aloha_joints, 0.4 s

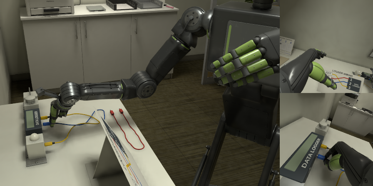R joints 26 25 21 64 -28 -86 105, 432 -637 39, 27 -21 -94, -63 -78 -1, 0, tips 12 42 122, 16 56 126, 7 45 62, -10 43 56, -22 42 51. L joints 64 22 -15 104 62 -89 56, 525 75 493, 4 -76 -64, -98 8 -17, 96, tips 15 12 123, 21 -106 124, 4 -106 125, -13 -107 122, -28 -104 102. Torso joints 445. Base. Camera 1119 249 719, -75 -49 -45, -56 83 2
[1.117, 0.377, -0.267, 1.821, 1.083, -1.547, 0.980, 1.00, 0.015, 0.012, 0.123, 0.021, -0.106, 0.124, 0.004, -0.106, 0.125, -0.013, -0.107, 0.122, -0.028, -0.104, 0.102, 0.455, 0.439, 0.375, 1.119, -0.488, -1.509, 1.829, 0.00, 0.012, 0.042, 0.122, 0.016, 0.056, 0.126, 0.007, 0.045, 0.062, -0.010, 0.043, 0.056, -0.022, 0.042, 0.051, 0.445, 0.000, 0.000, 0.000]

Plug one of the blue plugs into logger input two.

[1.117, 0.377, -0.267, 1.818, 1.082, -1.546, 0.977, 1.00, 0.015, 0.012, 0.123, 0.021, -0.106, 0.124, 0.004, -0.106, 0.125, -0.013, -0.107, 0.122, -0.028, -0.104, 0.102, 0.508, 0.447, 0.357, 1.062, -0.495, -1.462, 1.842, 0.00, 0.018, 0.058, 0.116, 0.020, 0.032, 0.116, 0.007, 0.045, 0.063, -0.010, 0.043, 0.056, -0.022, 0.042, 0.051, 0.445, 0.000, 0.000, 0.000]
